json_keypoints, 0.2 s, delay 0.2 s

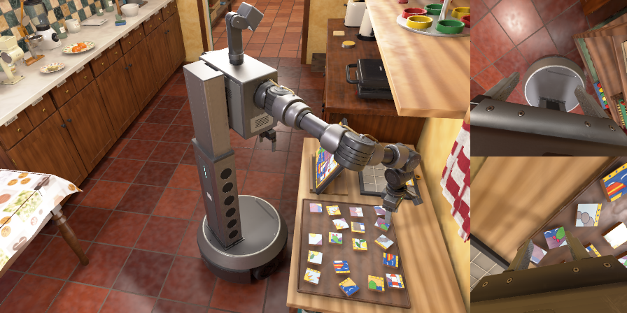R 275 -711 793, 3 -9 -100, -96 -27 0, 63. L 294 116 643, 0 0 -100, 0 -100 0, 110. Base. Camera -652 -1136 1826, 39 68 -63, 83 -55 -7
{"right": {"points": [271.1, -700.2, 912.9, 314.7, -699.6, 793.6, 234.5, -721.7, 793.2]}, "left": {"points": [294.5, 116.4, 763.2, 294.4, 51.3, 643.2, 294.4, 181.3, 643.2]}, "base": [0.0, 0.0, 0.000]}

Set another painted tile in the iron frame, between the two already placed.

{"right": {"points": [196.2, -750.1, 901.2, 237.9, -748.1, 781.2, 155.3, -757.4, 781.2]}, "base": [0.1, 0.0, 0.000]}
